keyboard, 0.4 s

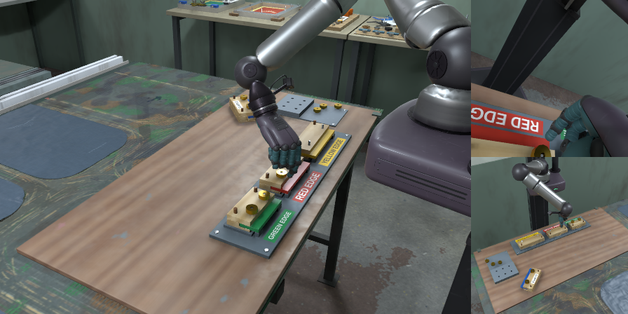R 119 532 877, -1 100 0, 63 1 -77, 19, tips 15 23 124, 15 71 125, 6 43 74, -10 40 66, -22 39 60. Base. Camera 602, 1 50 87, 100 -1 0

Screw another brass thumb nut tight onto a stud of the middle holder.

> f7 q20 x1
